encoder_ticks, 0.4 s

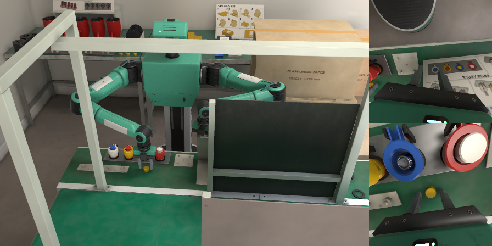R joints 90 29 -104 103 -94 76 -106, 552 -90 24, 1 -1 -100, 0 100 -1, 47. L joints 98 52 -101 129 -89 84 -119, 442 203 113, 0 0 -100, 25 97 0, 40. Torso joints 488. Base. Camera 1988 273 1293, -82 -9 -56, -10 100 -2
3075,2381,860,3219,981,2915,842,47,3168,2644,904,3513,1039,3001,698,40,488,0,0,2048

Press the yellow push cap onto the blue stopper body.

3070,2379,858,3216,976,2911,841,47,3168,2644,904,3513,1039,3000,698,40,488,0,0,2048
